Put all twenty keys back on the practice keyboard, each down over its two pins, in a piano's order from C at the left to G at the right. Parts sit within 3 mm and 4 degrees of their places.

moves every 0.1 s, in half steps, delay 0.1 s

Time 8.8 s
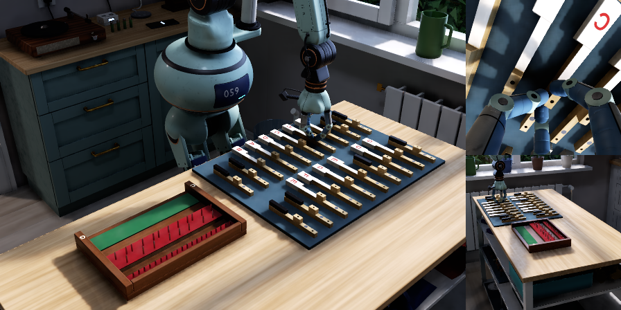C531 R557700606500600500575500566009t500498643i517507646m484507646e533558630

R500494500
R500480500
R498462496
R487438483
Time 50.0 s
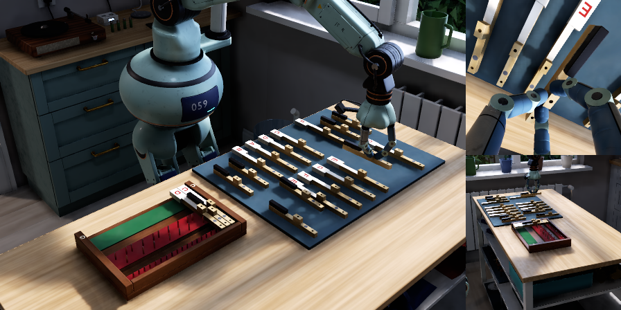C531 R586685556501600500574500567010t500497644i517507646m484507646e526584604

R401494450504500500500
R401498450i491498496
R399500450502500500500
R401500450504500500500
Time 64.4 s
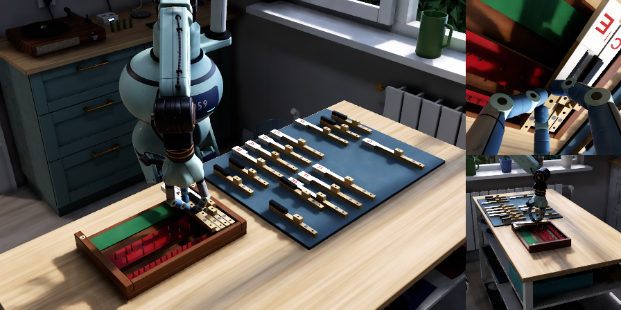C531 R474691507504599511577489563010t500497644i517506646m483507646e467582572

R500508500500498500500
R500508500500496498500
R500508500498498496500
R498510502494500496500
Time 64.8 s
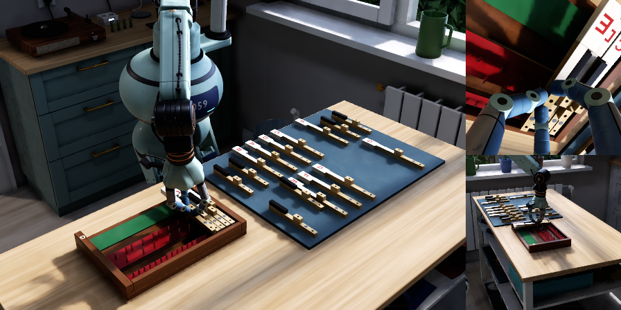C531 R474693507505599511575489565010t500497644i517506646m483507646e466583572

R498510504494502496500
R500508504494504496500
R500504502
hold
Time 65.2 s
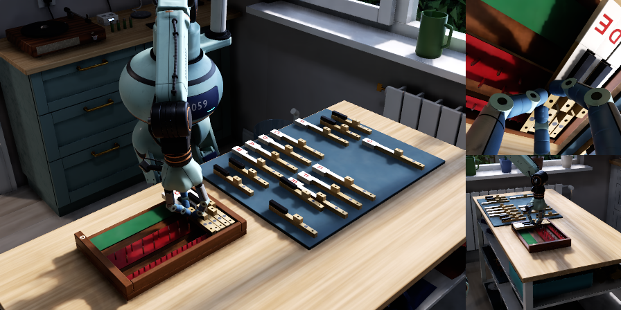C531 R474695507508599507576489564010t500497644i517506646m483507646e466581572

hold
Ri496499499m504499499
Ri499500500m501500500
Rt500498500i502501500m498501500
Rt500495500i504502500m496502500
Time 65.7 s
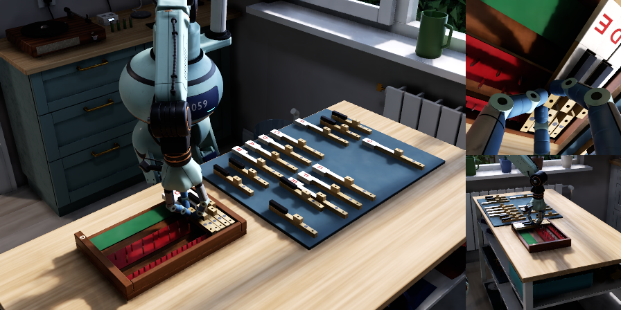C531 R474695507508599507576489564011t500498644i517507646m482507646e466581573

Rt500486501i507505500m493505500
Rt500480502i507506500m493506500
Rt500480503i502504500m497505500
Rt500490502i497501500m501502500
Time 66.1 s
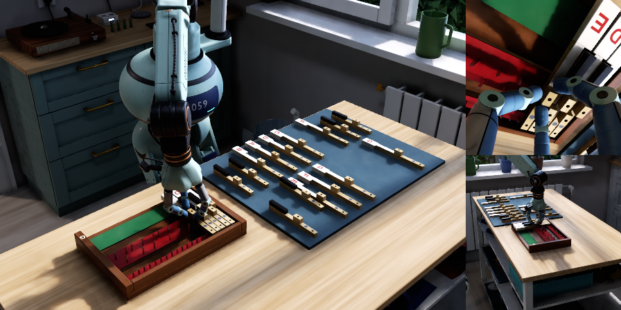C531 R473695507508599507576489564031t500482645i524511646m476511646e466581573

R500500500t500498501
R500496498m502502501
R500486498t500498501i500501501m502501501
R500472500i501501500
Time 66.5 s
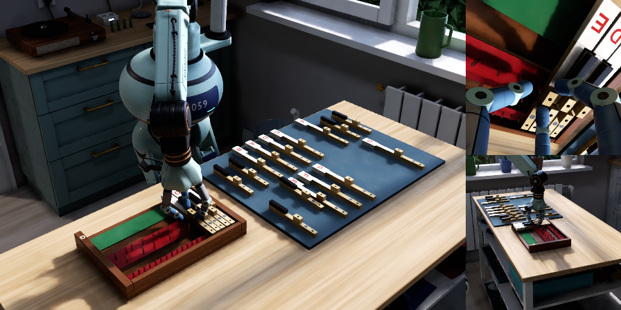C531 R473694507508599507576489564032t500477646i520512646m478513647e465580573

R519464509i501501500
R555462520
R586470531498500502500
R602482536498498504500
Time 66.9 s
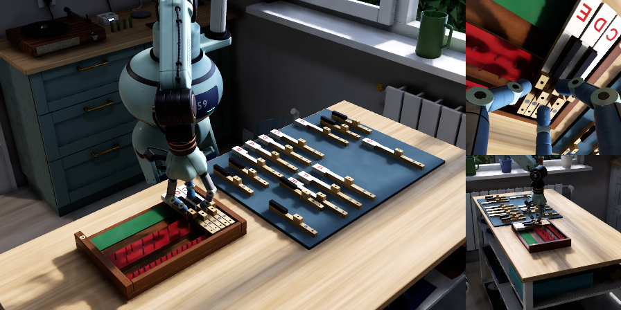C531 R481686510508599506576490564034t500475647i521512646m479513647e471573577

R603494538498498504500
R603500538498498502500
R603500538498498502500
R603500538498500502500
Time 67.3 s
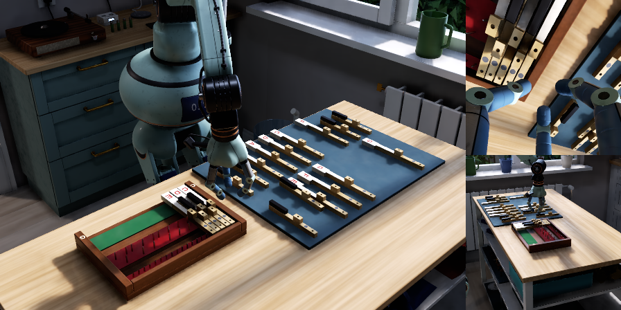C531 R504685518506600504576493565034t500475647i521513646m479513647e484570582

R602500536498500502500
R606500536498498502500
R603500538498498502500
R605500540498500502500
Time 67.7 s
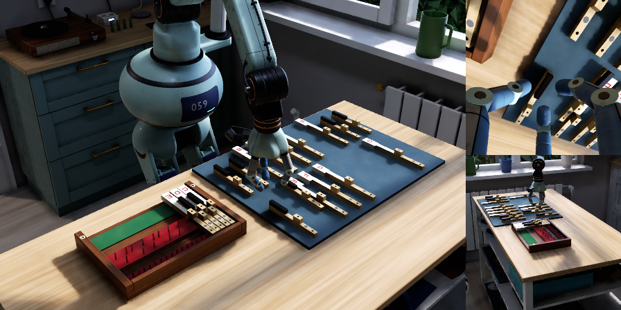C531 R523685524504600503575495566034t500475647i521513646m479513647e493570586

R603502538498500504500
R604504536498498504500
R600512536498498502500
R596524535498498500500
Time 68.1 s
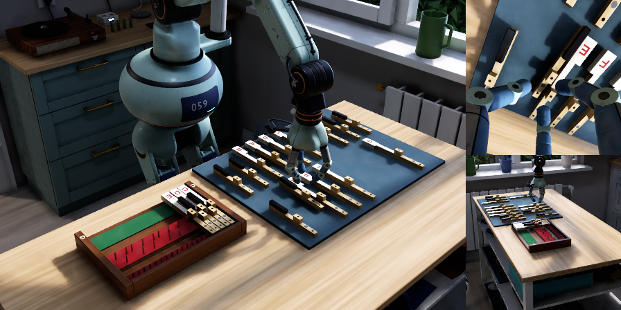C531 R549686534501600501575499566034t500475647i521513646m479513647e508576592

R574532526498500500500
R541536515
R516528505
R504514500
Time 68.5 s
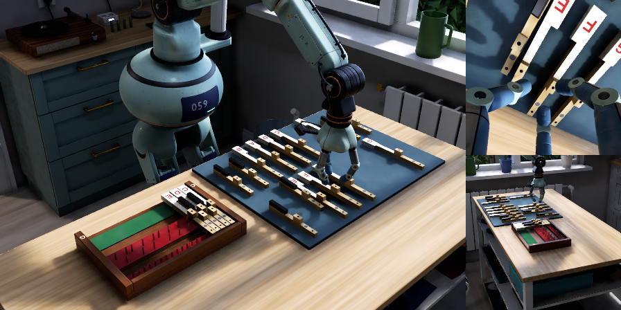C531 R562692538500600500575500566034t500475647i521513646m479513647e514582593

hold
hold
hold
R498504500
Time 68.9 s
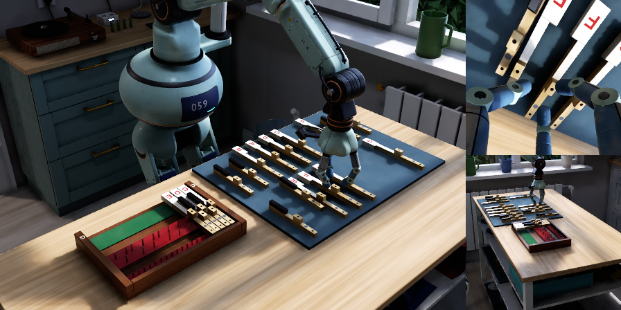C531 R562694538500600500575500566034t500475647i521513646m479513647e514583593

R498508502
R498514502
R498520502t500505500i496498500m505497500
R498524500
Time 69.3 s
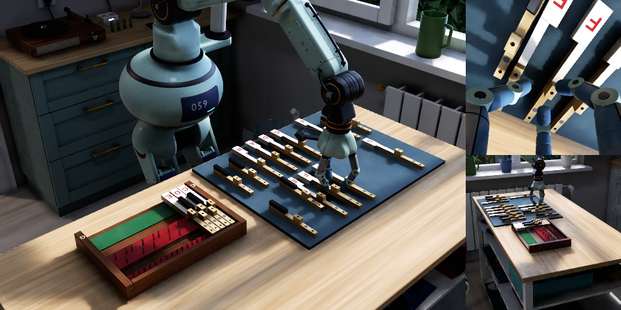C531 R562696539500600500575500566034t500475647i521513646m479513647e515584593

R500522500t500506500i496498500m505497499
R500514500t500506500i496497500m506496499
R500508500t500505500i500499500m501499500
Rt500505500i500501500
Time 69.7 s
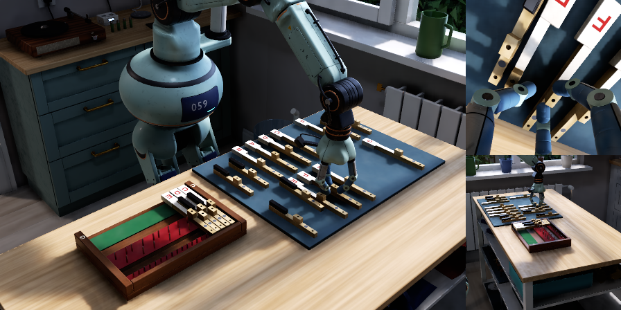C531 R562700539500600500575500566022t500483647i519510647m483509647e515587592

Rt500505500i500501500
Rt500505500
Rt500505500
Rt500505500
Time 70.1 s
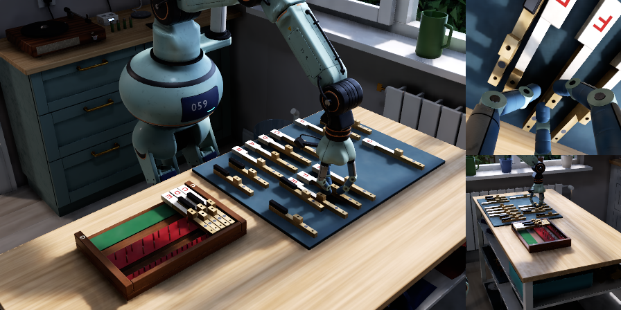C531 R562700539500600500575500566019t500489647i519511647m483509647e515587592

Rt500505500
Rt500505499
Rt500502499i495497498m506497498
Rt500504497i491495496m510495496
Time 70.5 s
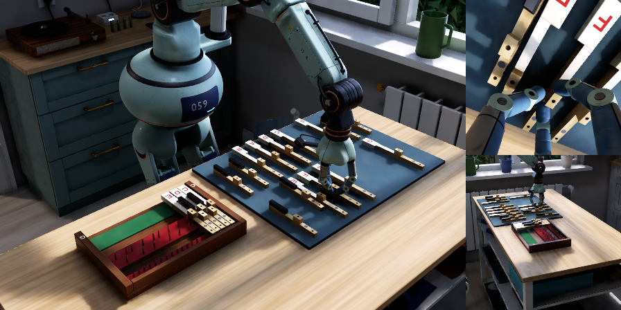C531 R562700539500600500575500566016t500494646i519511647m483509647e515587592

Rt500503497i490495496m510495495
hold
hold
hold
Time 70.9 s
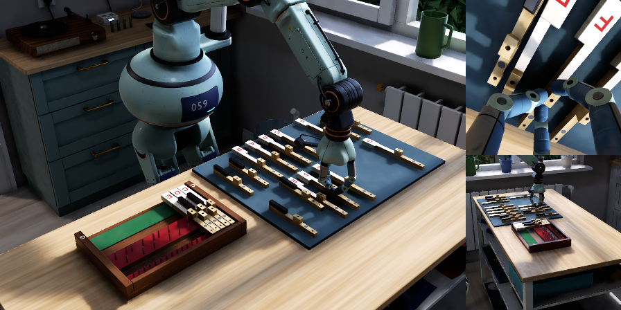C531 R562700539500600500575500566010t500497644i518508646m485505646e515587592

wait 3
R500498500
R500494500
R500482500
R498468500
R486444495
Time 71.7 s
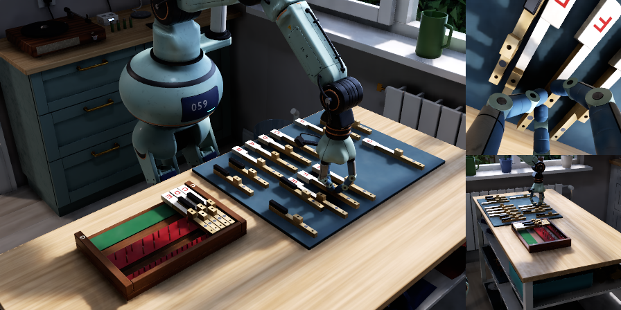C531 R562698539500600500575500566010t500497644i518508646m485505646e515586592

R467430487
R440440475502500500500
R418466468504500500500
R407484463504498500500
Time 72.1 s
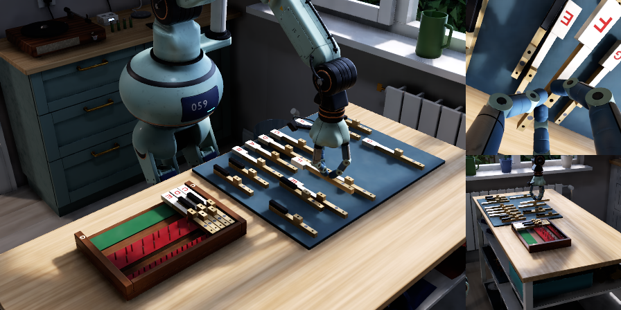C531 R555686536501600500575499566010t500497644i518508646m485505646e509576593

R405492463504500500500
R401498462504500500500
R401500462504500500500
R403500463504500500500
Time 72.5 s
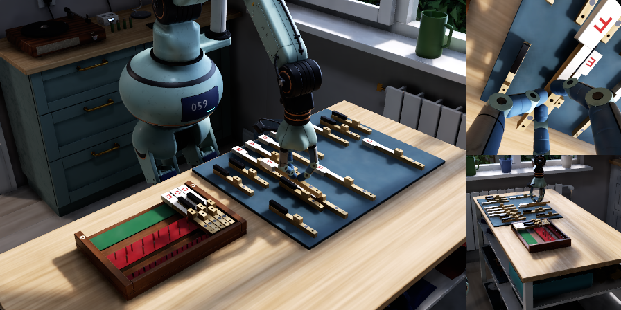C531 R531683527501600503574497567010t500497644i518508646m485505646e496571587

R403500461
R403500463504500500500
R402500465m508500497
R403500461502500500500
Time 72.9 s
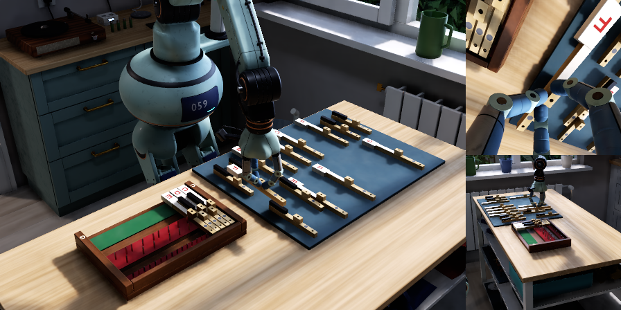C531 R510683519502600506575495566010t500497644i518508646m485505646e485571582

R403500461502500500500
R405500463504500500500m508499497
R405502463504500500500
R407506463504500500500
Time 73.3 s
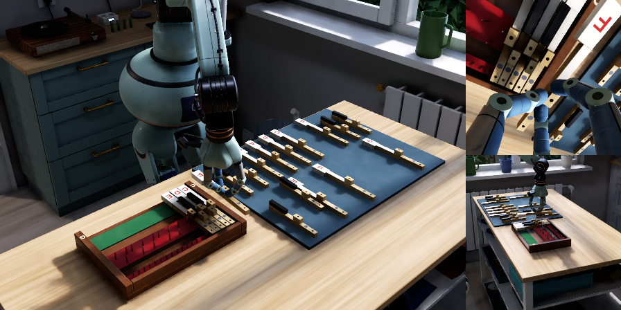C531 R488684511502600509574493566010t500497644i518508646m485505646e474575577

R414508465
R438512477
R465514487
R486510495
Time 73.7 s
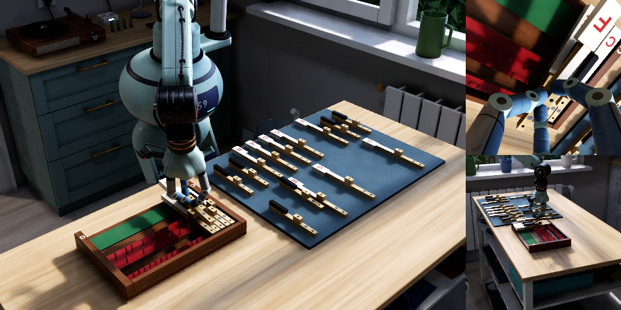C531 R473685505502599510574491566010t500497644i518508646m485505646e467579574

R496504498
hold
R500500500
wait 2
R502504498504494500500
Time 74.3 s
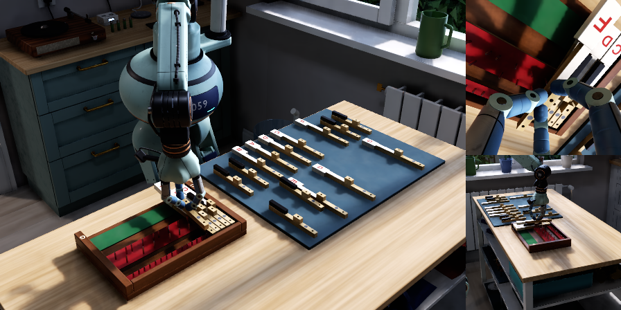C531 R471687504502599510574492566010t500497644i518508646m485505646e466581573

R502510498506490500500
R502514498
R500514500502498500500
R500514500
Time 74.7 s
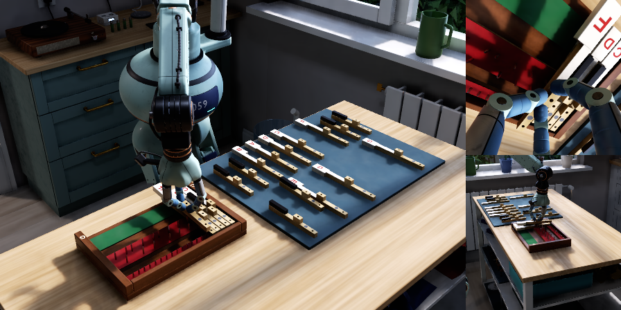C531 R472689504501599513571490569010t500497644i518508646m485505646e466584571

R500512500
R500510500
R500508500
R500508500500498500500
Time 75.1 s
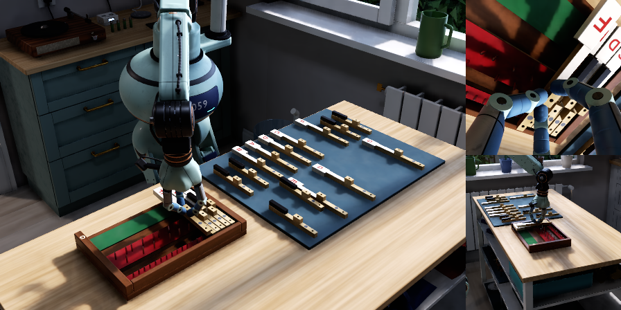C531 R472691504501599513571490570010t500497644i518508646m485505646e466586571

R500508500500496500500
R500510500496496498500
R498512502494500496500
R498512502494502496500
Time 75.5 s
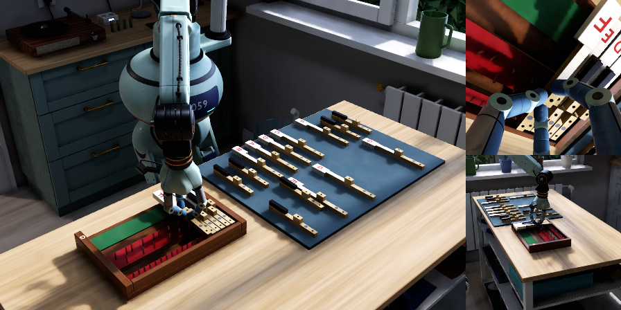C531 R472693504502599511570490571010t500497644i518508646m485505646e466586571

R498510504494504496500
hold
hold
Ri492498497m509500497
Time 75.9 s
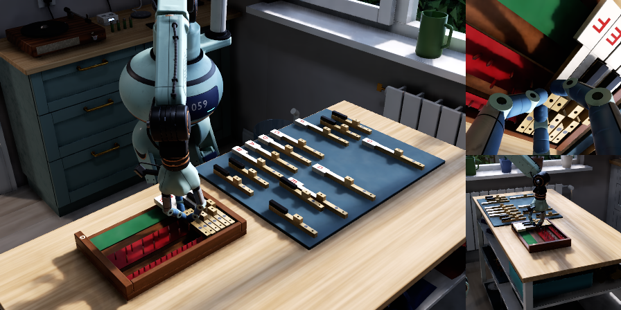C531 R471695504505600508571491570010t500497644i518507646m484505646e465585571

hold
Ri494498498m507500498
Ri498499499m502500499
Rt500499500i501501500m499500500
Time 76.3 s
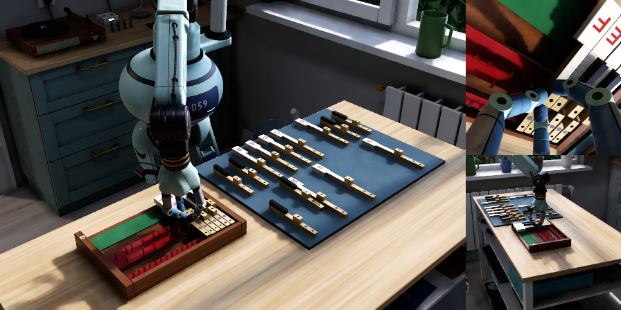C531 R471695504505600508571491570010t500497644i518507646m484505646e465585571

Rt500496500i503502500m497502500
Rt500494500i504503500m496503500
Rt500484502i507506500m493507500
Rt500485502i503504500
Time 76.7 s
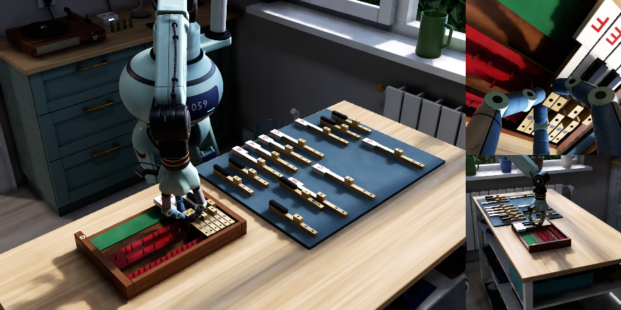C531 R471695505505600508571491570018t500492644i521509646m481507646e465584571

Rt500488502i498501500m499504500
Rt500489503m502501500
R498500498t500489504
R496496496t500485504i500501500m500501500
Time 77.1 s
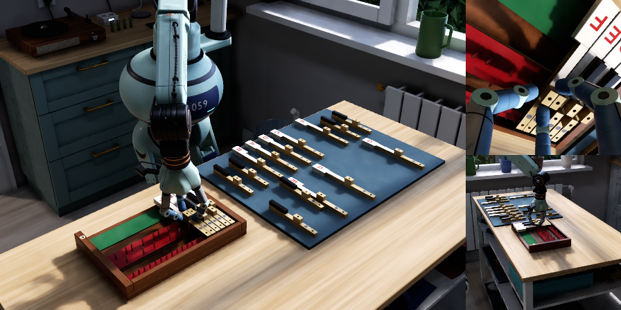C531 R472695505505600508571491570026t500484644i521511646m479511646e466584571

R496482496t500484505m499501501
R502470502t500483505i501501500
R524462526t500498500
R548460552t500505499
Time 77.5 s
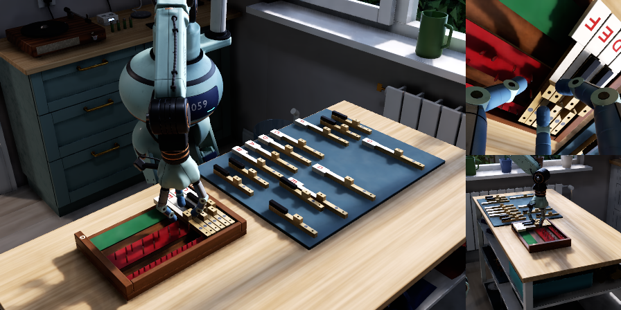C531 R472690505505600508571491570039t500468648i522512647m478512647e465582572

R565472569t500507498
R573486576498502500500
R572496578
R572498578500500502500
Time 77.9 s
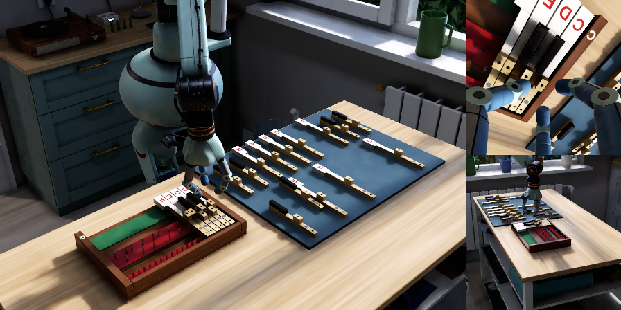C531 R486685520505600507571492569035t500474647i522512647m478512647e473568580

R572498578500500502500
R574498578
R572500578500502500500
R572500578
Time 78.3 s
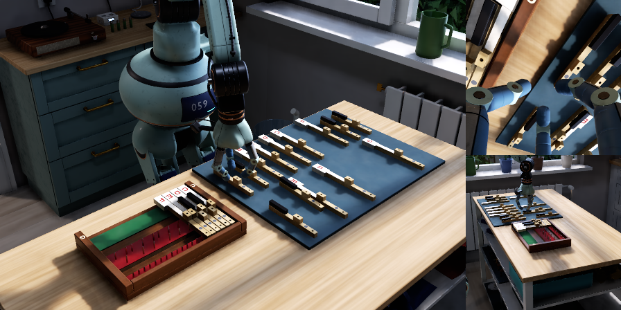C531 R502685537504600506572493569034t500475646i522512647m478512647e482560589

R574500578500500500500
R573500576498500500500
R570500578
R572500578500500500500
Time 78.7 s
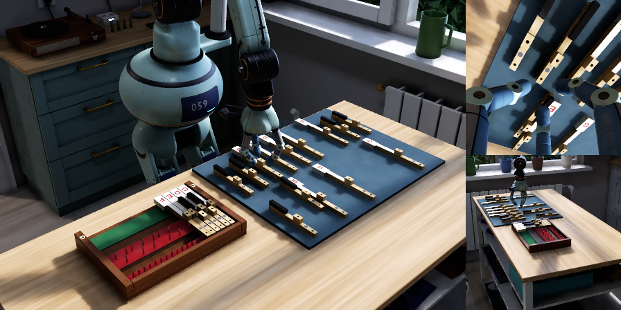C531 R520685556503600504572495569034t500475646i522512647m478512647e493554599

R574500578500500502500
R573500576
R573500576500502500500
R570500578
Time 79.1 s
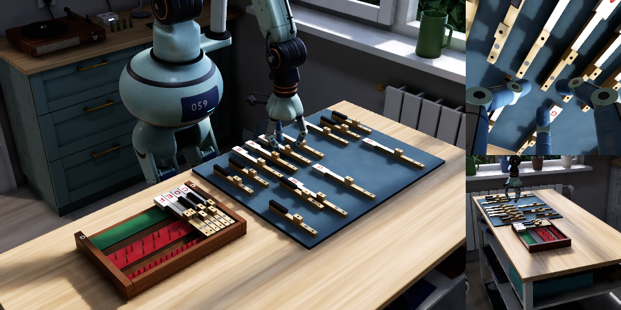C531 R537685573502600503573496568034t500475646i522512647m478512647e502552608

R572500578500500500500
R574500578498500500500
R573500576
R573500576500502500500
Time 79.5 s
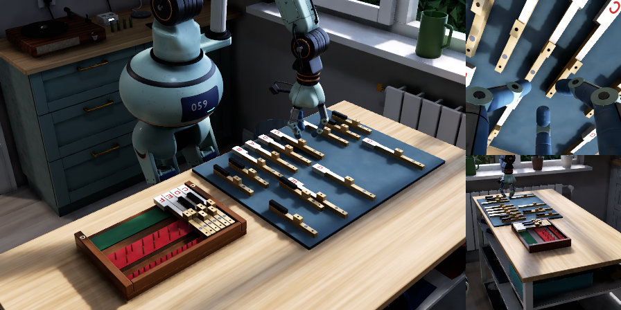C531 R553685590501600502573498568034t500475646i522512647m478512647e511552617

R573500576500502500500
R573500576
R574500578498500500500
R572502578
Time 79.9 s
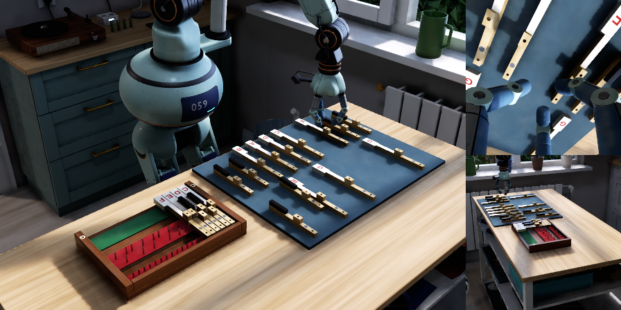C531 R567685604501600502574498568034t500475646i522512647m478512647e517553624

R572504580
R573506576498502500500
R571518574
R561528565500500500500
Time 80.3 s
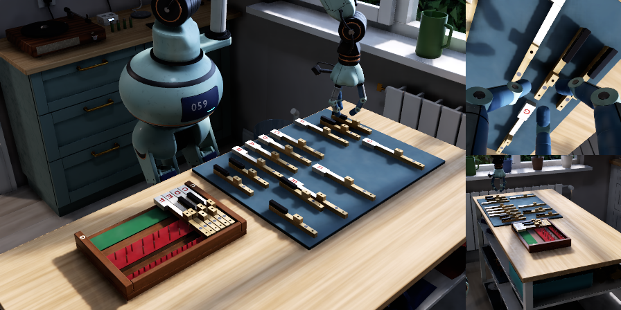C531 R583686621500600499574500567034t500475646i522512647m478512647e526558634

R539534541
R519532519
R506518504
R500506500
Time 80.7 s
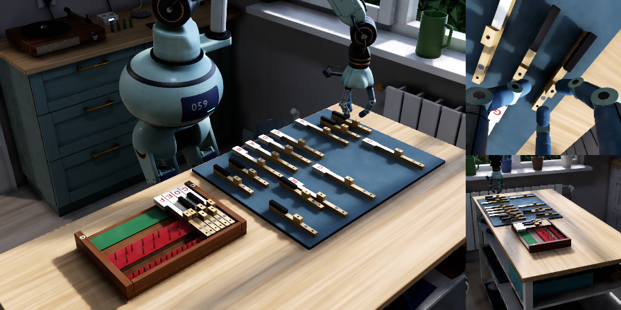C531 R590693629500600500574500567034t500475646i522512647m478512647e533566638

hold
hold
R500506500
R502512500
R506518500
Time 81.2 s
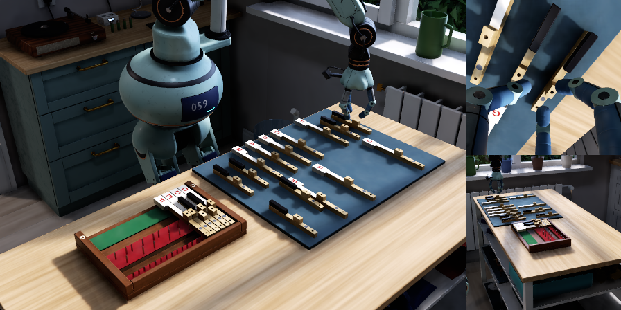C531 R590693629500600500574500567034t500475646i522512647m478512647e533566638

R506524498500502500500t500505500i496498500m505497500
R504526498
R502522500i496498500m505497499
R500514500t500505500i496497500m505497499
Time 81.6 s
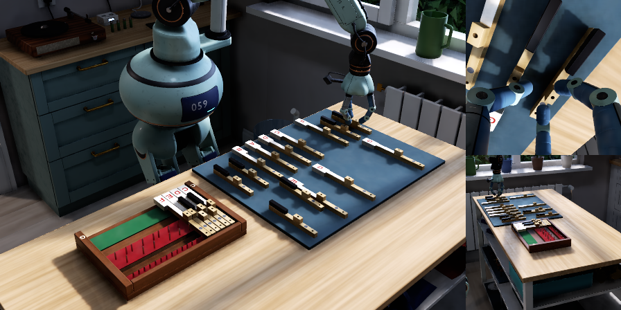C531 R591699629500600500575500566027t500479646i519511647m482510647e536571638

R500508500i496497500m501500500
Rt500505500i500500499
Rt500505500i500501499
Rt500505500
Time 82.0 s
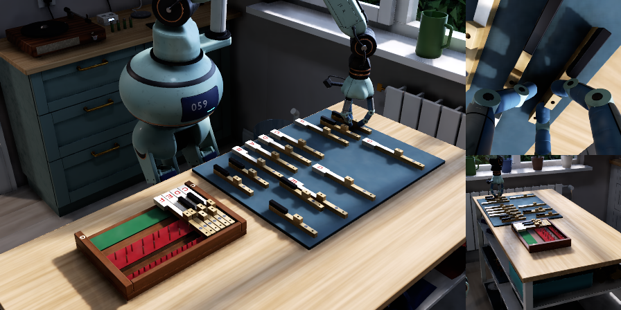C531 R591700629500600500575500566022t500484646i518509647m482509647e536571638

Rt500505500i500501500
Rt500505500
Rt500505500
Rt500505500
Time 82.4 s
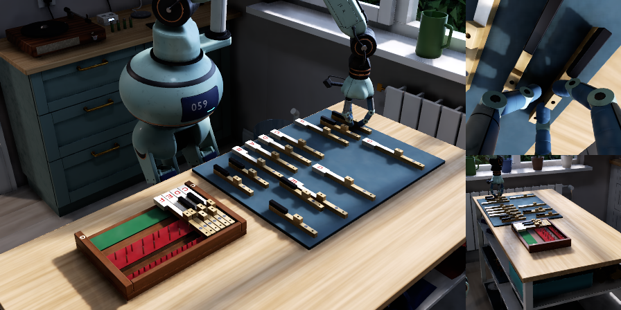C531 R591700629500600500575500566018t500490647i519510647m482510647e536571638

Rt500505500
Rt500501499i497499499m504498498
Rt500503497i493496497m508496496
Rt500503497i491496496m510495496
